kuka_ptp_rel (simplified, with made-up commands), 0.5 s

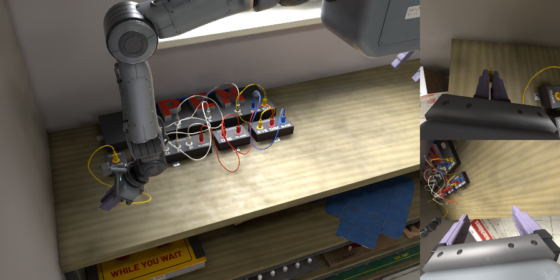R joints -53 50 33 132 -73 -5 -70, 209 -320 240, 13 51 -85, -18 -83 -53, 94. L joints 29 78 -116 87 8 -47 -11, 153 687 48, 21 63 -75, 97 -21 9, 11. Torso joints 628. Base. Camera -694 687 897, 74 -27 -62, -34 -94 0

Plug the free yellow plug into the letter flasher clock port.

R: PTP_REL {A1 -0.01, A2 0.02, A3 0.08, A4 -0.02, A5 -0.03, A6 0.04, A7 -0.01}
L: PTP_REL {A1 6.10, A2 16.57, A3 7.73, A4 14.04, A5 -11.84, A6 17.82, A7 8.18}
L: GRIP(0.0)
